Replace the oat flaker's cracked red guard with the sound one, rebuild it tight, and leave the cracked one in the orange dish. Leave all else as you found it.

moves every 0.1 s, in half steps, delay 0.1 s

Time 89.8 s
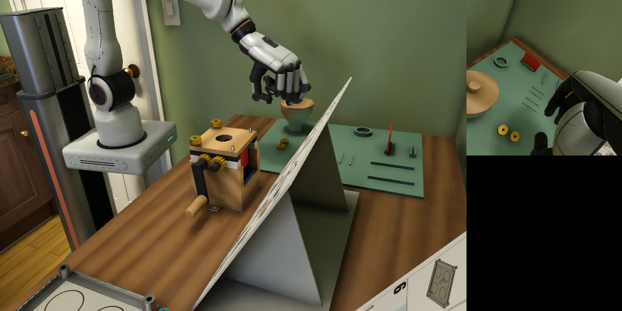C527 R524576472500600500591500459019t524538654i524595656m509562605r486557594l470555584e404489528

R432462445
R424480438
R420492435
R420500435
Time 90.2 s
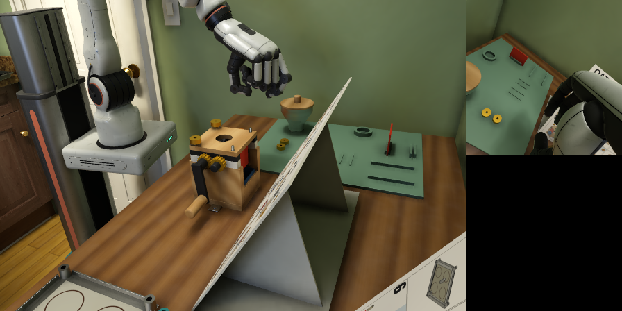C527 R509569460500600501591500459019t524538654i524595656m509562605r486557594l470555584e398489531

R420502435
R422502438
R427504442
R443516454
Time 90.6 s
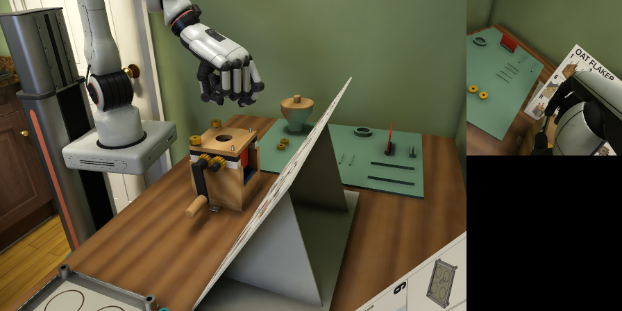C527 R493569446501600501591500459019t524538654i524595656m509562605r486557594l470555584e396489533

R463534469
R482542484
R493536495
R498524500
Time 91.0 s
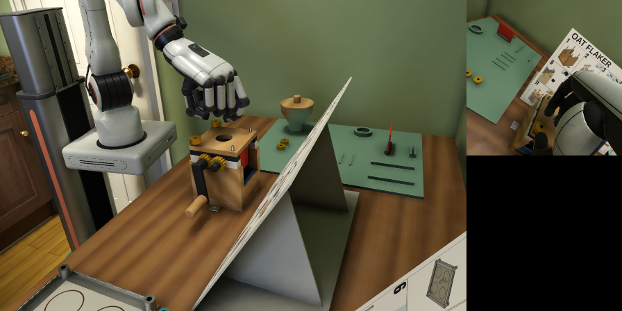C527 R486576440500600501591501459019t524538654i524595656m509562605r486557594l470555584e397489532

hold
hold
R498500502
hold
Rt500505500i500496500
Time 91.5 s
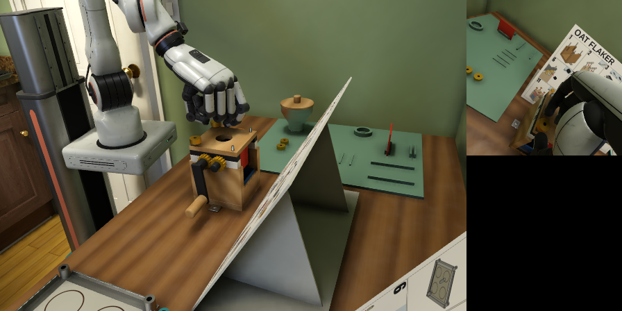C527 R486578441499600501591501459019t524538654i524595656m509562605r486557594l470555584e397489531

R500498500
Ri501496500
Ri501495500
Rt500501500
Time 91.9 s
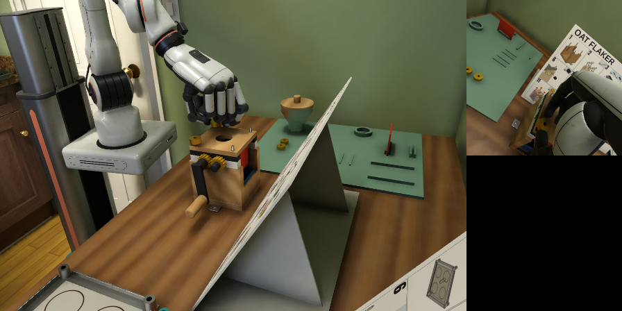C527 R486578441499600501591501459013t524542654i524592656m509562605r486557594l470555584e397489531

Rt500502500i500496500
Rt500503500i500496500
Rt500498500i500495500
Rt500500499i500499500
Rt500503498i500498498m500500498r500501498l500501498
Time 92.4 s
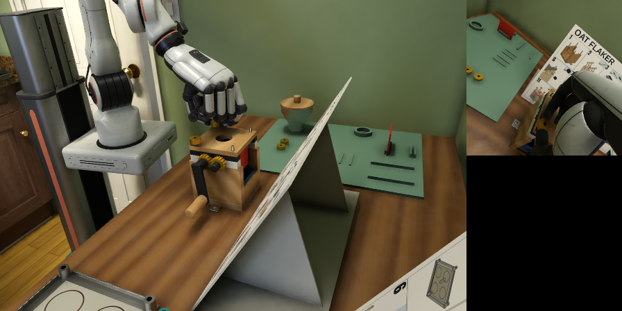C527 R486578441499600501591501459010t524543655i525587657m509562605r486557594l470555584e397489531

Rt501507498i501497497m500499495r500500496l501500496
Ri501496498r500500496l501501496
R500496500t501506499i501495499m500500495r500500496l501501496
R500488500t500505499m500500495r500500496l501501496
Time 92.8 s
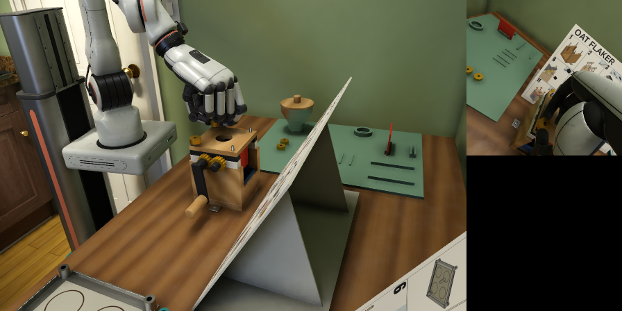C527 R486578441499600501591501459008t525545654i525587656m509561601r486557590l470556581e397489531

R500478500i501494498r500501496
R498470500m500500496r500501496l500501497
R509468509t501506498i501494497m500500496r500501496l500501497
R531470522
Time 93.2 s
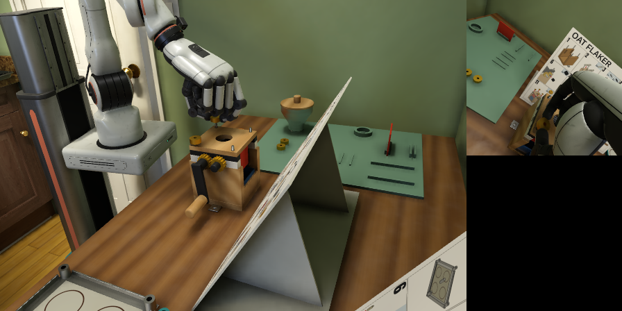C527 R485574441500600501591501459008t524545654i525586657m509562596r486557586l470557577e397489532

R556478538m500500496r500501496l500501497
R574488552
R583498559m500501497r499502498l500501498
R588502562
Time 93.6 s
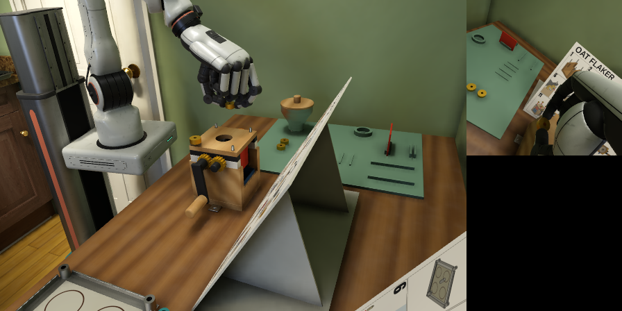C527 R497570448499600501591501459008t525545654i525586656m509562591r486558581l469559573e397489532

R588514562t500506498m500502499r499502499
R583530559
R570552551
R554578539
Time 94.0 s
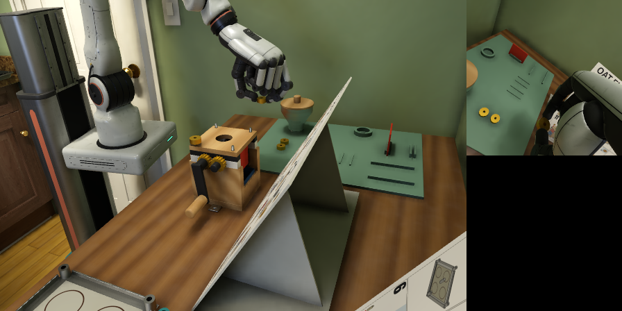C527 R515573461498600500591502459009t525545654i525586656m509564589r485560580l469559572e402489528

R532596524
R512606510
R500602502
R496592499
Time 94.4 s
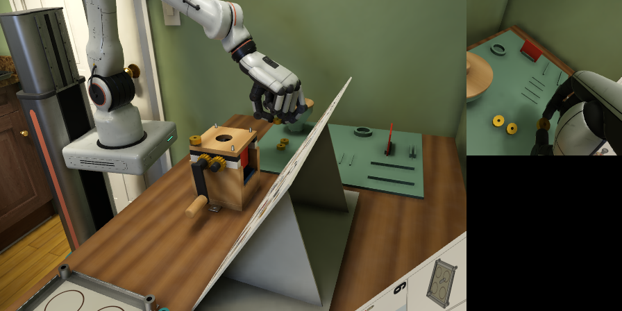C527 R524592467498600501591502459009t524545654i525586656m509564589r485560580l469559572e410490524

R496574499
R496556499
R496538499
R496524499
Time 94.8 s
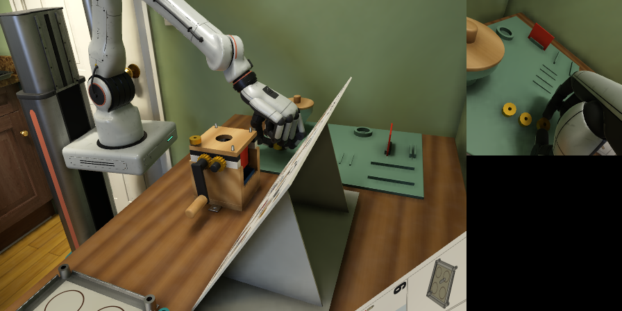C527 R524609467499600501591502459009t524545655i525586656m509564589r485560580l469559572e416492520

R498512500
R498504500
hold
hold
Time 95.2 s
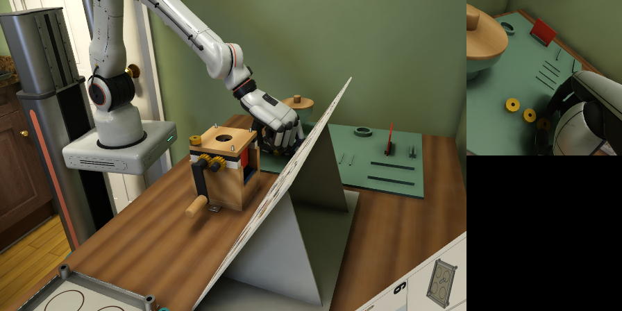C527 R524612467499600501591501459009t524545654i525586656m509564589r485560580l469559572e418492519

Rt500503499i500497499
Rt500500501i500499500
Rt500499500i500501500
Rt500498500i500502500
Rt500498500i500502500
Rt500497500i500503500
Rt500494500i499508500m500499506r500499502l501498504
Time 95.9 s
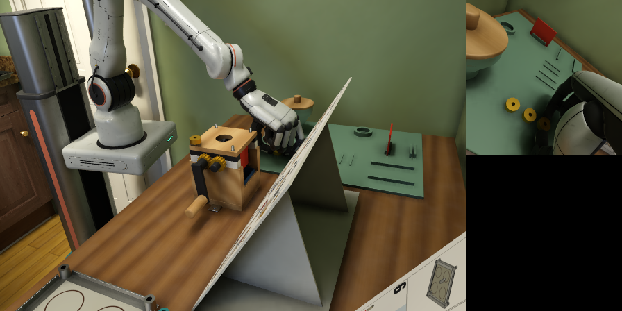C527 R524613467499600501591501459012t524543655i525588656m509564589r485560580l469559572e418492519

Rt500496500i499509500m500499508r500497509l500498504
Ri499508500m500499508l501498509
Ri499505500m499500508r500499505l501498507
R498490500m499499508r500500503l500500504
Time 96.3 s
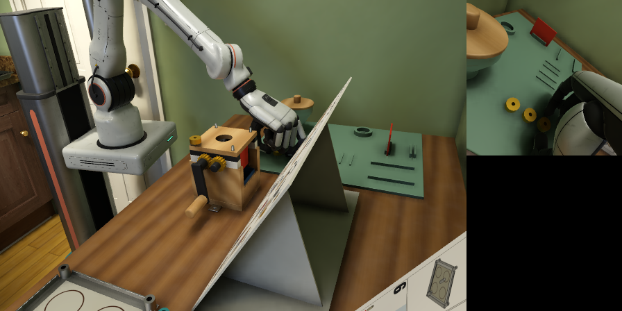C527 R524613467499600501591501459020t524538655i524597656m509563597r486557587l469557577e418492519

R498472500i499501500r500500503l500500503
R498450500i500497500
R498434500m500500501r500500503
R500420500r500500503l501499501
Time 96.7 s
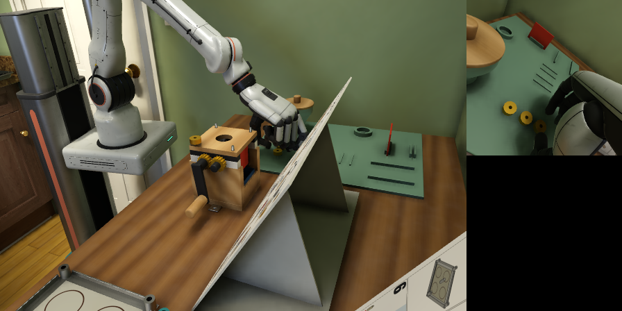C527 R524607467499600501591501459021t524538655i524599656m508562605r486557591l469556583e415491521

R500406500i500498500l501499501
R495400497
R490398489m500500501
R477408477
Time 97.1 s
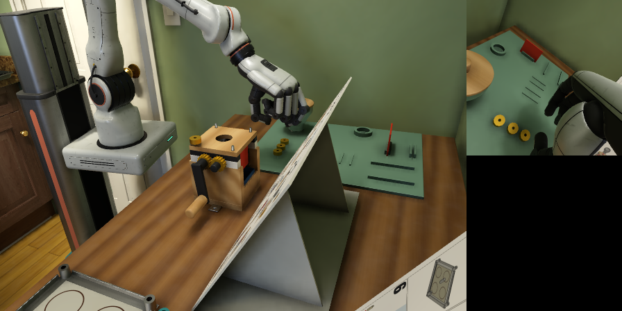C527 R524588466500600500591500459019t524538655i524596656m508562605r486557594l470555584e408490525

R460420459
R444442445
R434466433
R429486429
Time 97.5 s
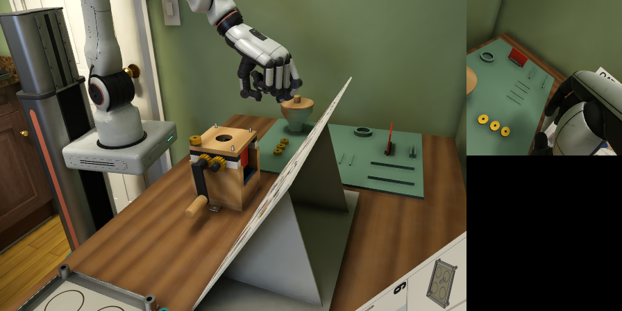C527 R516571459500600500591500459019t524538655i524596656m508561605r486557594l470555584e402489528

R427494426
R425498426
R425500426
R427500428
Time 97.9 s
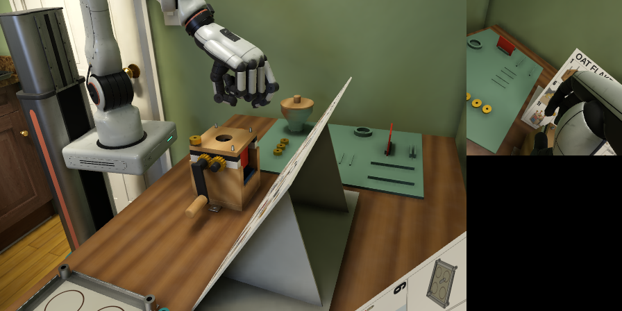C527 R500569443500600501591500459019t524538655i524596656m508561605r486557594l470555584e400489528

R427500428
R427502428
R432504433
R446516447
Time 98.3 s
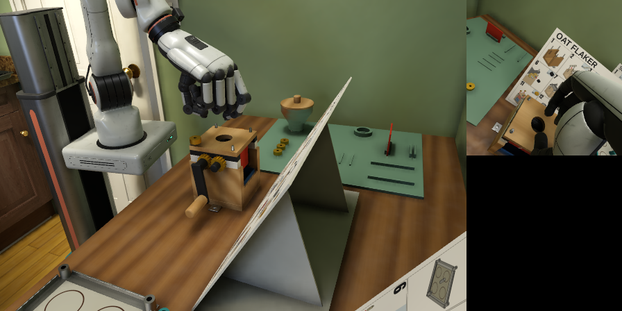C527 R484569427500600501591500459019t524538655i524596656m508561605r486557594l470555584e401489524

R465532467
R482540484
R493534495
R498524500
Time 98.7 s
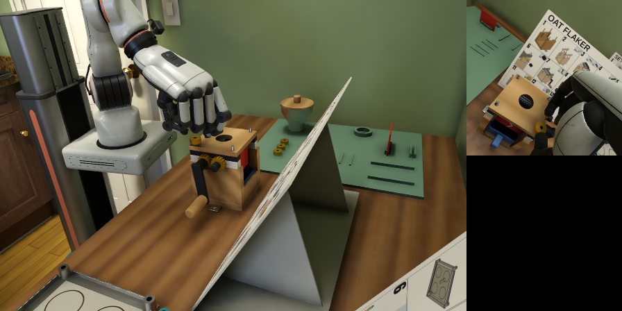C527 R476575419500600501591500459019t524538655i524596656m508561605r486557594l470555584e403490519

hold
hold
hold
hold
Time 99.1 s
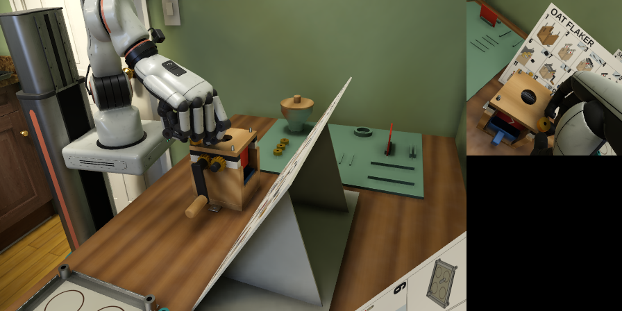C527 R476578419500600501591501459019t524538655i524596656m508561605r486557594l470555584e403490518

hold
R501500504
hold
hold
R500498500
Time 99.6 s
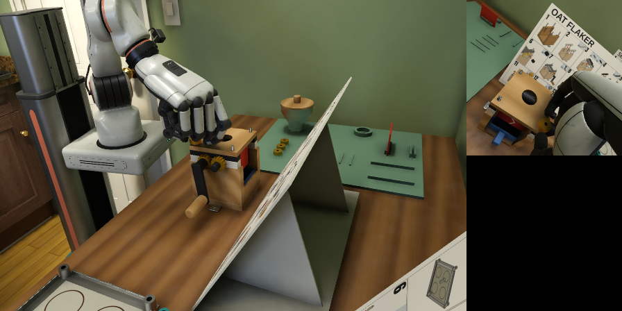C527 R476578419500600501591501459019t524538655i524596656m508561605r486557594l470555584e403490519

hold
Rt500502500i500497500
Rt500504500i500495500
hold
Rt500503500i500495500
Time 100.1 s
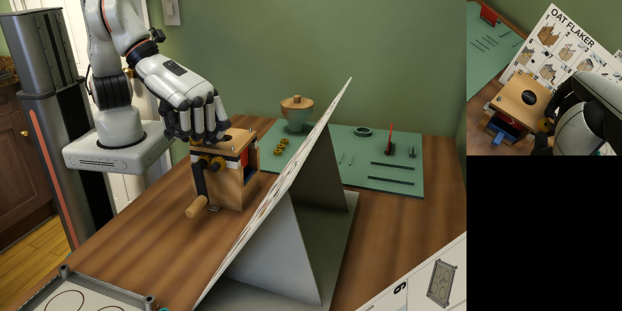C527 R476578419500600501591501459015t524540655i524593656m508561605r486557594l470555584e403490519

Rt500502500i501495500
Rt500502500i501495500
Rt500502500i501495500
Rt500498500i500495500
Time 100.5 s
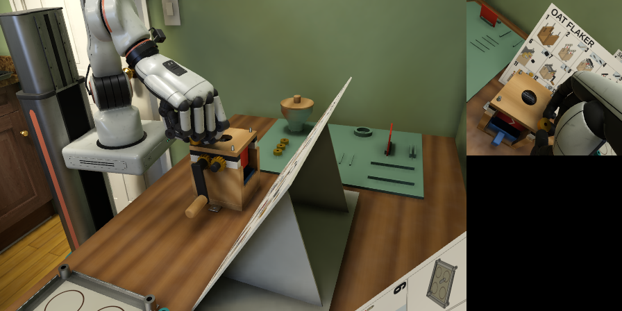C527 R476578419500600501591501459010t524543655i525588657m509561605r486557594l470555584e403490519

Ri500495500
Rt500501499i500499499m500501500r500500499
Rt500505499i500497498m500501497r500500497l500501497
Rt500504499i500498498m500500495r500500496l501501496
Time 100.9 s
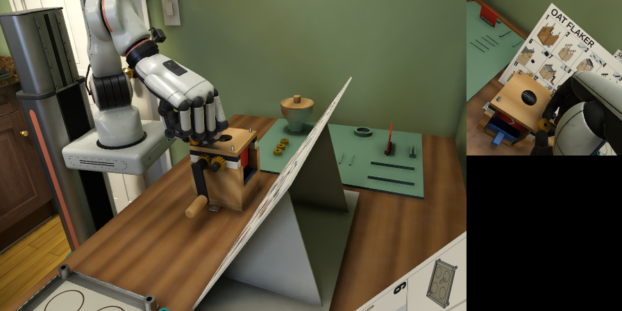C527 R476578419500600501591501459010t524542655i525586657m509562605r486557593l470555584e403490519

Rt500504499i500497499r500500496
R498492502m500500495r500500496l501501496
R498484502m500500496r500500496
R500476500i501496498m500500496r500501496l500501497
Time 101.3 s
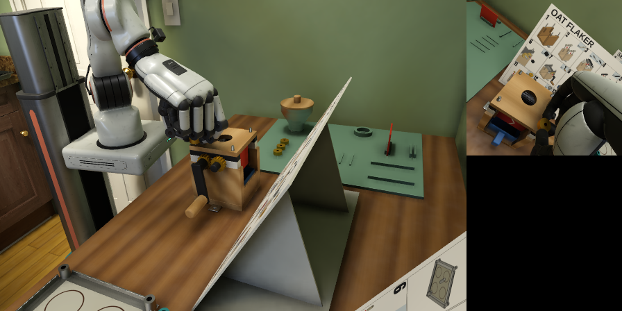C527 R476577419500600501591501459008t524544654i525585657m509562599r486557588l470557579e403490519

R502472502m500501496r500501497l500501497
R512468512r500501497
R526468527t500504499m500501497r500502498
R547478544r500502498l500500499
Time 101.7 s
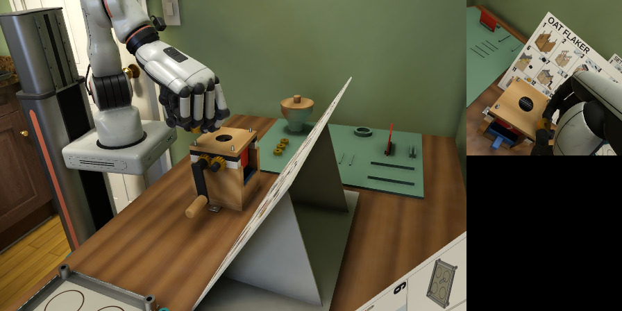C527 R478571421500600501591501459009t524544654i525585656m509563594r486558584l469558576e402490520

R563492558i500495499m500500498r499502498l500500499
R574498568t501505498i501495498m500501498r499501497l500501498
R575498570t501506498i501494498m500501497r499501497l500501498
R575500570i501494497
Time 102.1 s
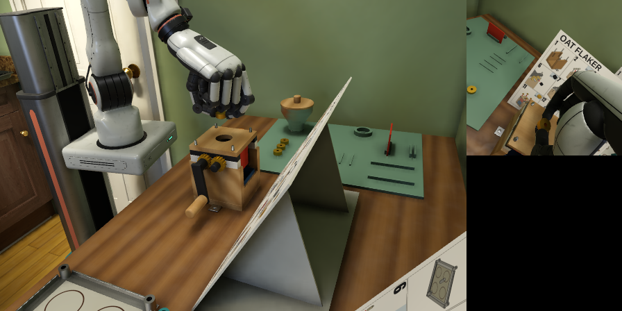C527 R492569433499600501591501459009t524544654i525585657m509564592r485560582l469559574e402489524

R574500568m500500498r500501498l501501499
R575504570
R574514568
R567534561
